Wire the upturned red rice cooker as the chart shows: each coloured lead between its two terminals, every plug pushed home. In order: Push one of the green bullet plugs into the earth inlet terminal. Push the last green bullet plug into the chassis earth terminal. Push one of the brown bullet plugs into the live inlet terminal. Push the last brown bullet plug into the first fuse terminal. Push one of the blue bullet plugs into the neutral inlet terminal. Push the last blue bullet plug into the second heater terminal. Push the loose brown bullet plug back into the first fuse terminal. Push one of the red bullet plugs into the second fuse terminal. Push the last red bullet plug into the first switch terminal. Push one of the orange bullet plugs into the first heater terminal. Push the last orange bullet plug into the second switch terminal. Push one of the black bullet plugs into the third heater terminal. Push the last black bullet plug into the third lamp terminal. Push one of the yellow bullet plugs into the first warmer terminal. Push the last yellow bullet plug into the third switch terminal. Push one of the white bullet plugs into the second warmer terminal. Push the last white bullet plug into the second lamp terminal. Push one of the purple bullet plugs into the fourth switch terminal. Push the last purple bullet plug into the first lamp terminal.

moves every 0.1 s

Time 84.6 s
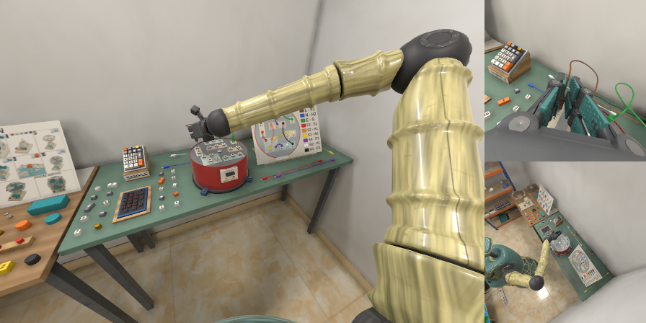C534 R445569408439541567574500567010e591505348 E482534

R499506500
hold
hold
hold
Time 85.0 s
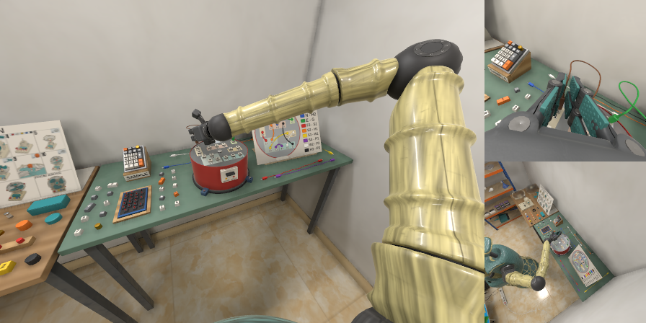C534 R445570409438540567574500568010e592508350 E482534

hold
hold
R496504506
R493509510
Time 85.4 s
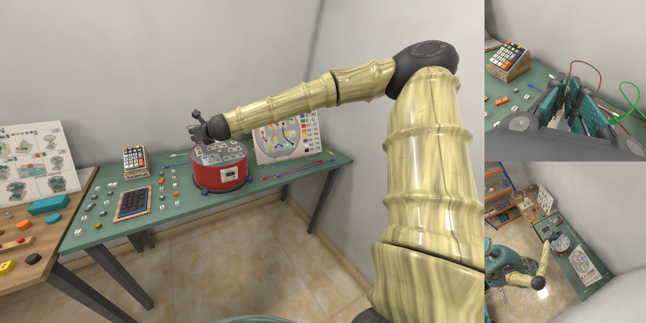C534 R444571410438540568574500567010e592508351 E482534

R494511508
R499509502
R502503497
R502501496
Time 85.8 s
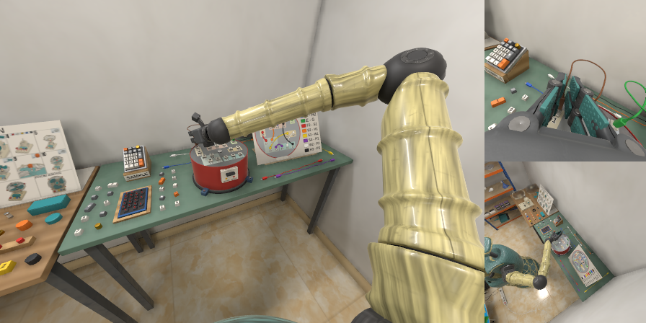C534 R443574411438539568574500567010e591511353 E482534

R503501495
R504501494
R504502494
R504503495
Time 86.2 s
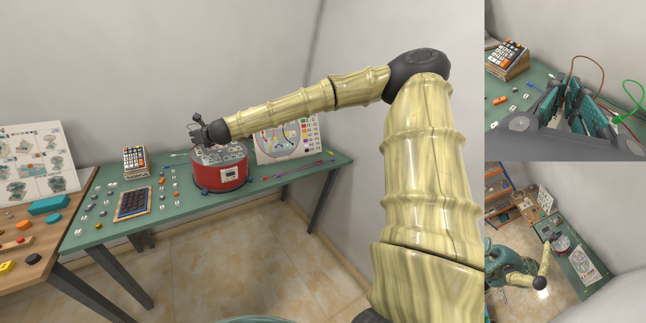C534 R444573410438539568574500567011e592511353 E482534

R504505495
R503507495499500499490
R502508497
R500510499
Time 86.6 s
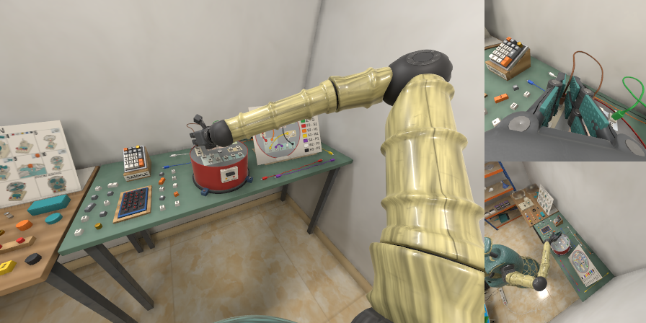C534 R445575409438539568574500567010e593512353 E482534

R499508501
R499508501
R499508501
R499508501
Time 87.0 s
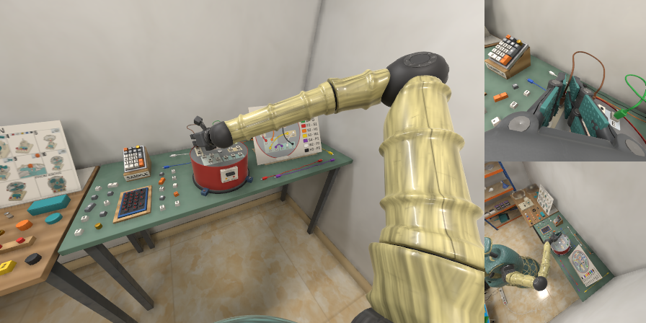C534 R445576409438540568574500567010e593513353 E482534

R499502500499500499500
R499500500
R499499500
hold
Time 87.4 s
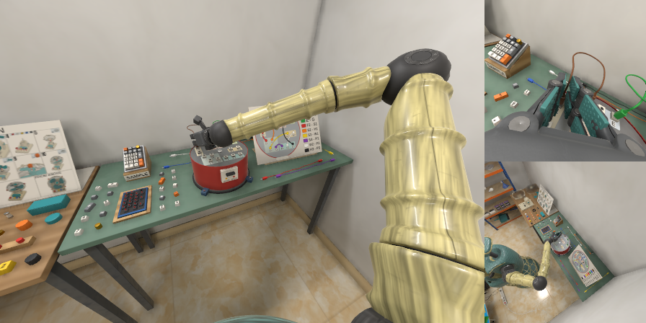C534 R445576409439541567574500567010e592511353 E482534

hold
R500502500
R500505500
R500506500
R499507500
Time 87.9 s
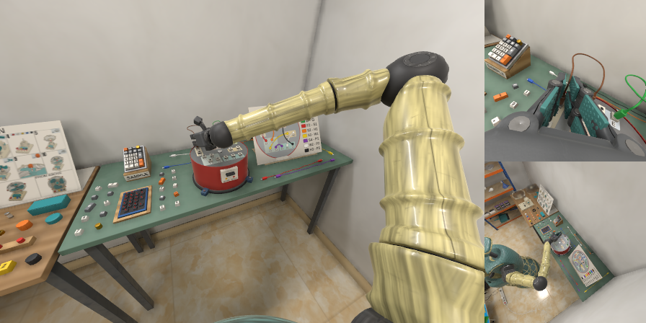C534 R445576409438540568574500567010e593513353 E482534

hold
R499506500
hold
hold
R499500500500500500500
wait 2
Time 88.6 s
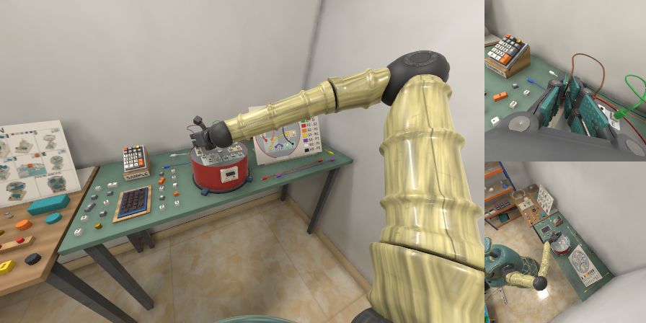C534 R445576409438540568574499567010e593512353 E482534

hold
R500501500500500500510
R500501500500500500507
hold
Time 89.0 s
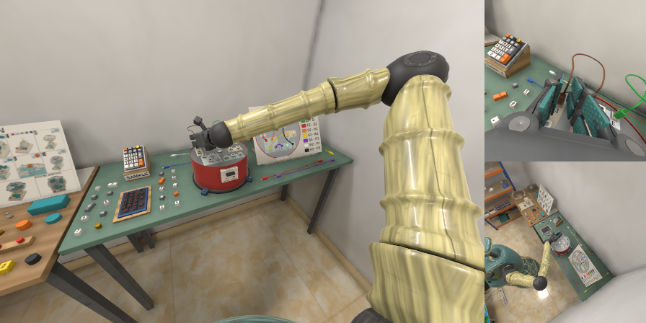C534 R445577409439540568574499567017e593512353 E482534

R499499500
R503497496
R511493487499501500500
R521485476499507500500
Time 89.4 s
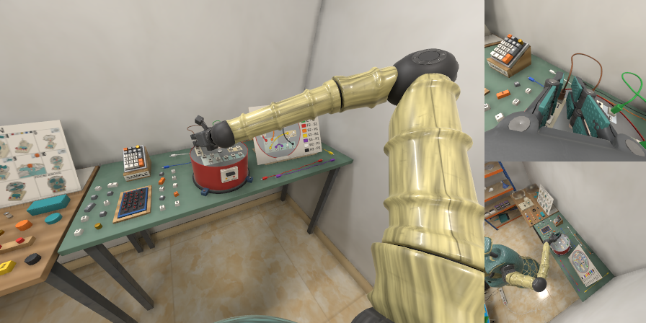C534 R449574405440541569575500566017e595511351 E482534

R527475469500517500500
R520467471500525500500
R500459484500529499500
R481462498500530499504e430455490
